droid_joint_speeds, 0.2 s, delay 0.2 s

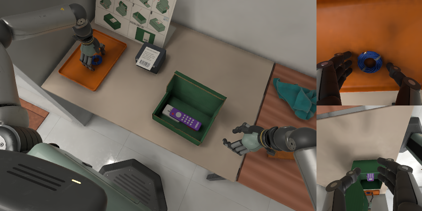R joints 112 63 -120 105 -61 25 -47, 506 -281 126, 0 41 -91, -100 -3 -1, 39, tips 0 -29 145, 23 27 146, 0 27 146, -23 27 147. L joints 101 57 -125 81 -66 11 -70, 543 464 21, -1 -1 -100, 100 -7 -1, 84, tips 0 51 145, 23 -50 147, 0 -50 147, -23 -50 147. Torso joints 680. Base. Camera 186 -109 942, 32 17 -93, 53 -85 2

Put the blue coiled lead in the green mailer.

[0.00, 0.00, 0.00, 0.00, 0.00, 0.00, 0.00, 0.69, 0.000, 0.000, 0.000, 0.000, 0.000, 0.000, 0.000, 0.000, 0.000, 0.000, 0.000, 0.000, 0.00, 0.00, 0.00, 0.00, 0.00, 0.00, 0.00, 0.46, 0.000, -0.037, 0.000, 0.000, 0.034, 0.000, 0.000, 0.034, 0.000, 0.000, 0.034, 0.000, 0.000, 0.000, 0.000, 0.00]
